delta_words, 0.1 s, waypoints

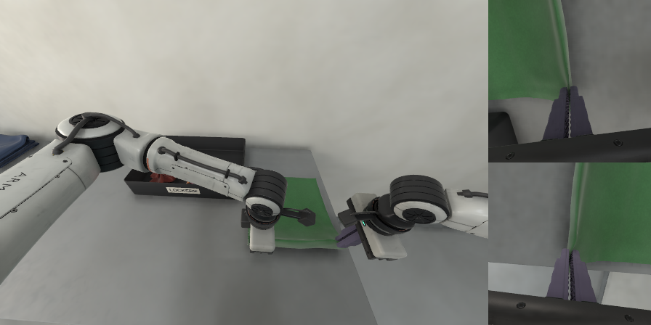R 277 478 184, 0 99 12, 6 -12 99, 4. L 40 478 195, 1 99 12, -6 12 -99, 4. Base. Head 6 43. Camera 570, 0 68 73, 100 0 0

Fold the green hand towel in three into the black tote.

R down 21 near 15 tipaway 4 close 4 L left 1 down 21 near 16 tipaway 4 close 4 B500500500 E505498
